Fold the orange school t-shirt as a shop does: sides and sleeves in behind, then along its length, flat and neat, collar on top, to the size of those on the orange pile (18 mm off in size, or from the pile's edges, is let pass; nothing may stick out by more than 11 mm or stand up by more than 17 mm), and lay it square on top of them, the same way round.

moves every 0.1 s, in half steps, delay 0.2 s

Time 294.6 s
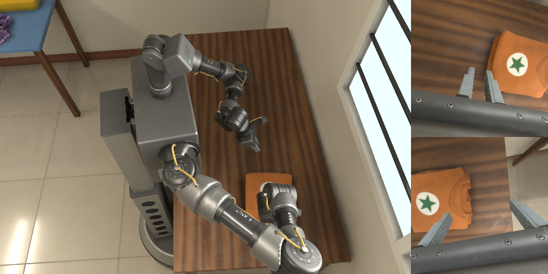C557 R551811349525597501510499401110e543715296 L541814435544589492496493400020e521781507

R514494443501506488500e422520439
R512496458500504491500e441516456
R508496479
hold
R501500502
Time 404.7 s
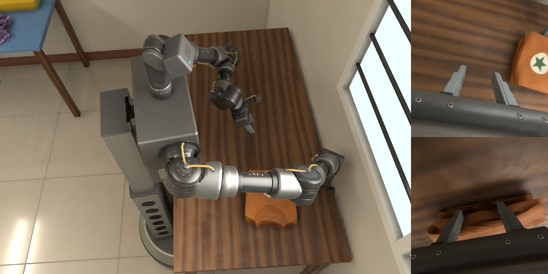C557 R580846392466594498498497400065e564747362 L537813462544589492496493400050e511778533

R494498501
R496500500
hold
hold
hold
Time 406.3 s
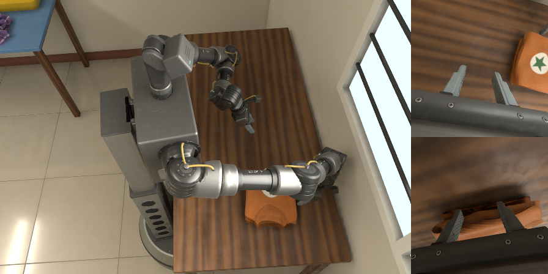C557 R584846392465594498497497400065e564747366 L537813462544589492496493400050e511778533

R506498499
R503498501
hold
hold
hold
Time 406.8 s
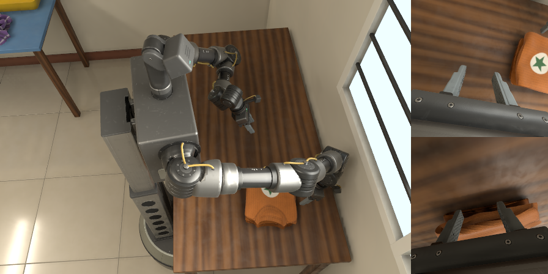C557 R586845392465594498498497400065e563746368 L537813462544589492496493400050e511778533

R499492498501500497500
R499482498500500496500
R499476498501500493500
R497472499500500491500
R496470500501500488500
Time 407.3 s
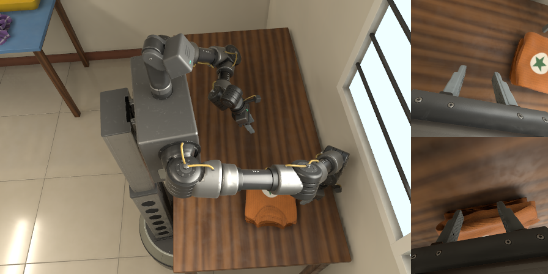C557 R586842392468595498497497400065e564745365 L537813462544589492496493400050e511778533

R491470500501498487500
R488470499502498486500
R487470499502500484500e499470450
R482472499501500482500
R479474498502498479500
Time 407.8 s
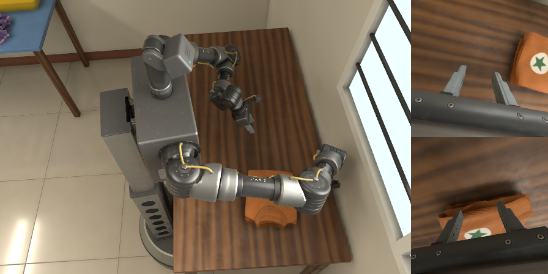C557 R584835391480598499498498400065e565738351 L537813462544589492496493400050e511778533

R475478498501498478500
R475478498501500478500
R473482499503500477500
R471486500503498477500
R471490500501498478500
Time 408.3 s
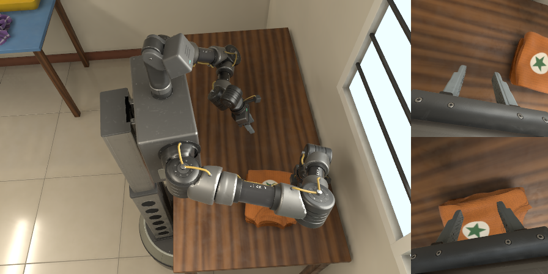C557 R578828391500600500499500400065e564732340 L537813461544589492496493400050e511778533

R473492499501500478500
R475494498501500482500
R477496497500498485500
hold
hold
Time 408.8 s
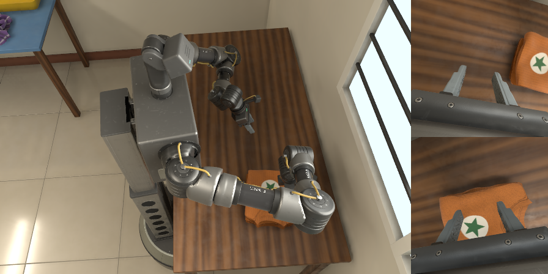C557 R571826391520598501500501400065e563732335 L537813462544589492496493400050e511778533

hold
R497500497502506499500
R491498495502512499500
R488498492503514501500
R490498492504516500500
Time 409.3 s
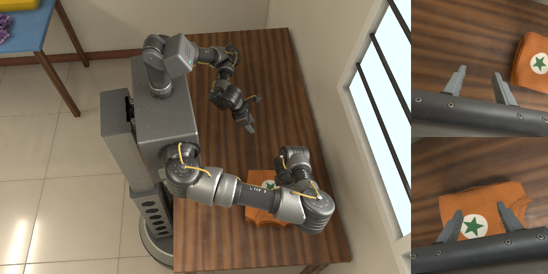C557 R570826390523597501497502400065e563732335 L537813462544589492496493400050e511777533

R489498490504518500500
R487498490504518500500e501486497
R485498491504520500500
R485498491504522500500
R484498489504522500500
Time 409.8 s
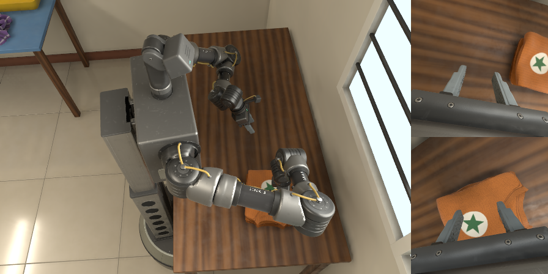C557 R566825388523597501481506402065e563732334 L537813461544589492496493400050e511777533

R484498488504524500500
R482500488505526502500
R483500490507526501500e499490498
R481500491506526499500e505480502
R480498489506528499497e502486504
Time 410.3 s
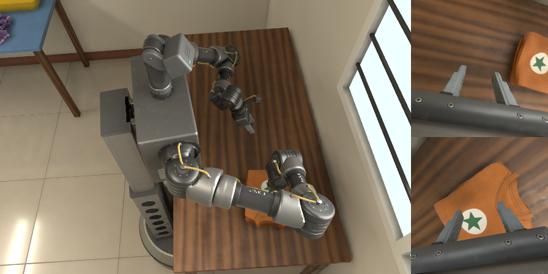C557 R562825385522598501460510409065e563732332 L537813461544589492496493400050e511777533

R478500490505528502500e501498497
R479500487505528502500e500500496
R479502487506528499500
R480502489506530499500
R479500492507530501500
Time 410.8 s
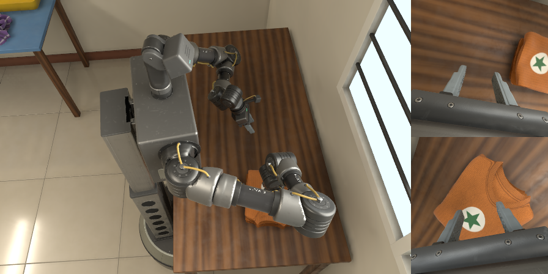C557 R556825382522597501438515423062e563729332 L537813461544589492496493400050e511778533

R477500493507530501500
R477502493506528499500
R477504493506528499500
R479504492506528499500
R479504492507528501500
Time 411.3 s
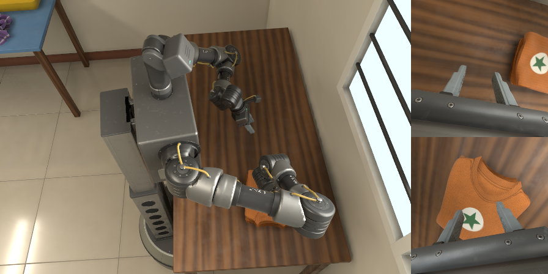C557 R551825380523597501419520444062e563731332 L537813461544589492496493400050e511778533

R479502496507526501500e504490518
R479502496506526499500e509482531
R480502496504526500500e508490527
R480504496504526500500e505502520
R482504495504522500500e505504515
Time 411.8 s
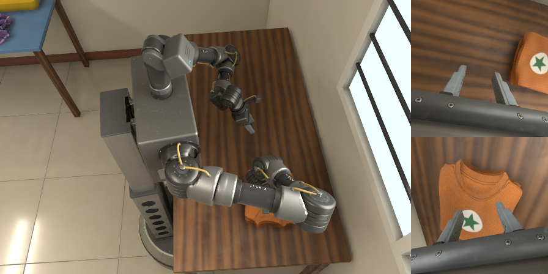C557 R545826378524597501408523468062e564730336 L537813461544589492496493400050e511777533

R483504497504520500500
R483504497504520500500
R484502498504520500500
R484504498504518500500
R486504498504516500500
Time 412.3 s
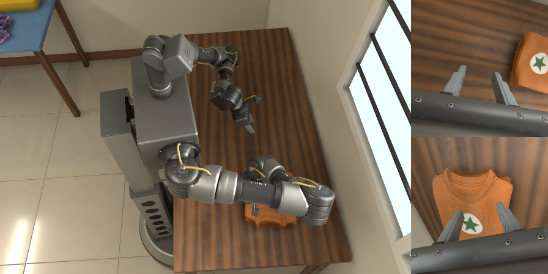C557 R540827377524597501404524489062e565731341 L537813461544589492496493400050e511778533

R488502499504514500500
R491502500503512501500
R493502499502508499500
hold
R500500500500500500500
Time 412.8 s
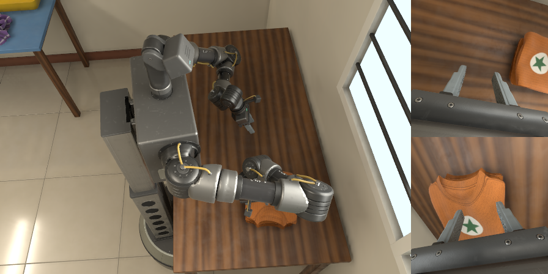C557 R537828377524597501403524503062e565733344 L537813461544589492496493400050e511778533

hold
hold
R494502501
R486504502
R482508504e505506535
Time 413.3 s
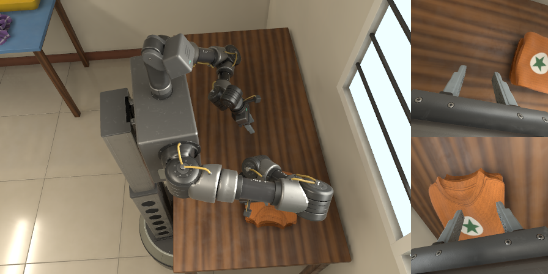C557 R537828377524597501403524503062e565733345 L537813461544589492496493400050e511778533

R483510506e506506537
R484512503e501512532
R483516501e499520527
R486520502e497524519
R488522503e498528510
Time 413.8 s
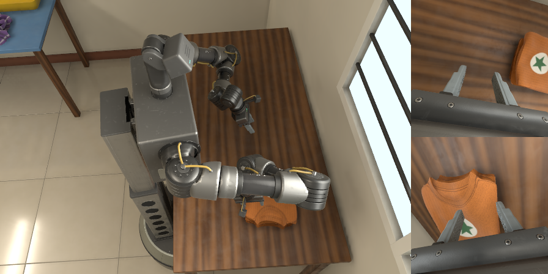C557 R533831378524597501403524503062e566735353 L537813462544589492496493400050e511777533

R491524500e496528500
R494526501
R496526500
R497524499
R500522500
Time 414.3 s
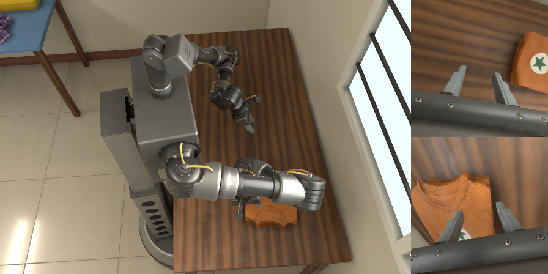C557 R530837378524597501403524503062e565743355 L537813462544589492496493400050e511778533

R500520500
R500516500
R500512500
R500506500
R500502500
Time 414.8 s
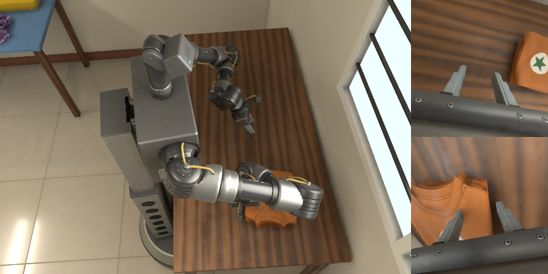C557 R530842378524597501403524503062e563748350 L537813461544589492496493400050e511778533

hold
hold
R503500501
R504500500
R506500499
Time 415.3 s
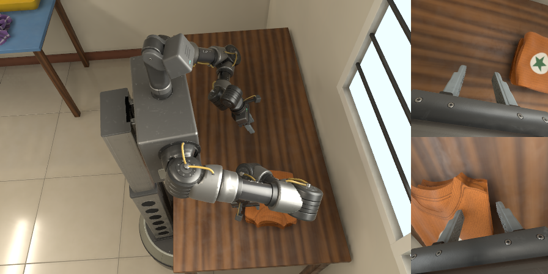C557 R530843378524597501403524503062e563749349 L537813461544589492496493400050e511778533

R506500499
R509500500
R511498500
R511498500
R511500500
